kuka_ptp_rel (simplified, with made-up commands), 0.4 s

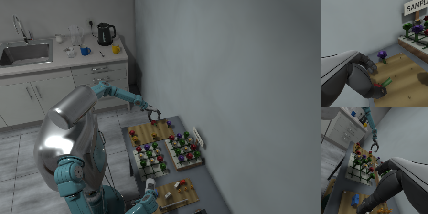R joints 28 49 -29 105 94 -66 -53, 412 -186 193, 5 25 -97, 19 95 26, 96, tips 15 -12 123, 21 106 124, 4 106 125. L joints 24 65 -44 78 74 -21 27, 494 454 77, 16 -36 -92, -95 -30 -5, 54, tips 15 -12 124, 21 -81 125, 4 -81 125. Torso joints 427. Base. Camera 343 -749 1424, 11 70 -70, 99 -9 6

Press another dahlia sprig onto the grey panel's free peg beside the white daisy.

L: PTP_REL {A1 -10.26, A2 -9.34, A3 21.77, A4 -13.00, A5 37.67, A6 -9.93, A7 -39.25}
